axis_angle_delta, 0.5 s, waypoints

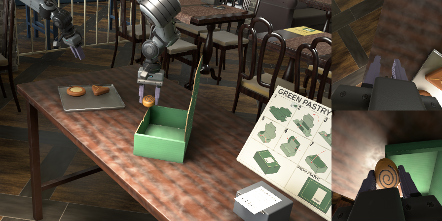R 297 -330 900, 0 0 -100, 64 -76 0, 49. L 373 252 899, 45 0 -89, 0 -100 0, 28. Base. Camera -719 -1366 1545, 66 62 -43, 71 -70 9

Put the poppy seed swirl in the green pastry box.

right position: 0.1 -6.2 0.0; rotation: 0.00 0.02 -1.00 5.1; gripper: 4.8
left position: 0.0 0.0 0.0
base: 0.0 0.0 0.0
